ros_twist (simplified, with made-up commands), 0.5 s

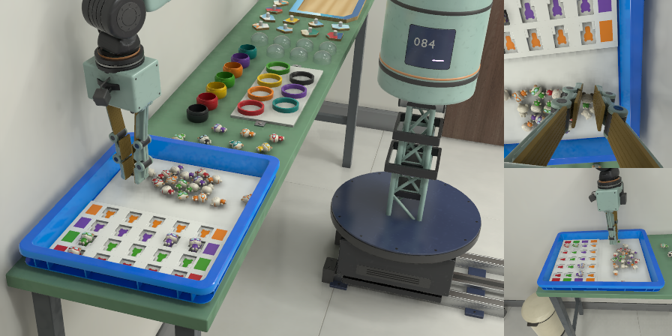R 966 -512 60, -7 3 -100, -24 -97 -1, 21. Camera 2162 67 847, -83 -23 -51, -28 96 3

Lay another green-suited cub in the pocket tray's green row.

twist: {linear: {x: 0.183, y: 0.039, z: 0.030}, angular: {x: -0.05, y: -0.73, z: 0.23}}
gripper: {position: 0.019}
